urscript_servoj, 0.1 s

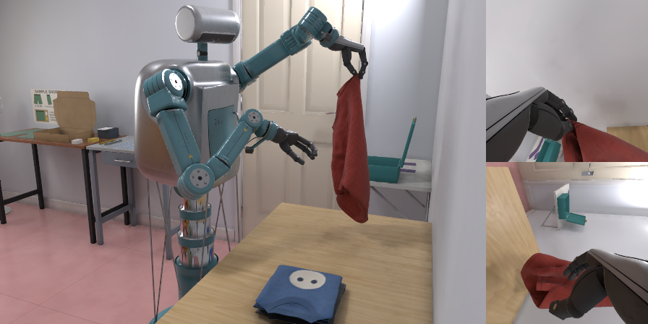R joints 30 16 -55 132 -2 -75 -24, 435 -1 269, 77 -13 -62, 25 96 11, 53, tips 15 12 125, 21 81 125, 4 81 125. L joints 127 6 -98 74 70 -105 96, 568 79 533, 20 16 -97, -76 -59 -26, 0, tips 14 -47 122, 25 -53 125, 4 -56 124. Torso joints 361. Base. Camera 799 -1299 580, -40 88 -24, 91 42 0
servoj([0.5249, 0.2850, -0.9516, 2.2967, -0.0424, -1.3142, -0.4230]) # right
rq_move(113) # right
set_thumb([0.015, 0.012, 0.125]) # right
set_index([0.021, 0.081, 0.125]) # right
set_middle([0.004, 0.081, 0.125]) # right
servoj([2.2117, 0.1064, -1.7067, 1.2988, 1.2153, -1.8316, 1.6727]) # left
rq_move(255) # left
set_thumb([0.014, -0.047, 0.122]) # left
set_index([0.025, -0.053, 0.125]) # left
set_middle([0.004, -0.056, 0.124]) # left
set_torso([0.361])
set_base([0.000, 0.000, 0.0000])

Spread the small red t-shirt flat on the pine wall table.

servoj([0.5446, 0.2807, -1.0142, 2.2528, -0.0904, -1.2233, -0.4707]) # right
rq_move(112) # right
set_thumb([0.015, 0.013, 0.124]) # right
set_thumb([0.019, -0.068, 0.111]) # left
set_index([0.020, -0.038, 0.117]) # left
set_middle([0.005, -0.049, 0.121]) # left
